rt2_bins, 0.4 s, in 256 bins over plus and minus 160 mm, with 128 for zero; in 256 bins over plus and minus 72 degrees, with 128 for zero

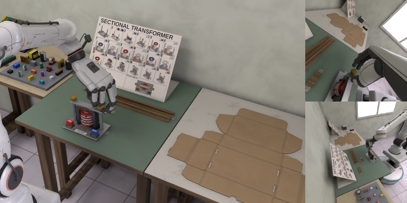R 483 -115 131, -1 0 -100, -17 -99 0, 31, tips 21 40 177, 34 93 178, 8 93 178, -14 58 92, -31 56 81. Base. Camera -436 -604 899, 77 24 -58, 33 -94 5

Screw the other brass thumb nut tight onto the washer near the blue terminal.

0 126 128 128 128 127 204 197 128 128 128 128 128 128 128 128 128 128 128 128 129 128 130 128 128 128
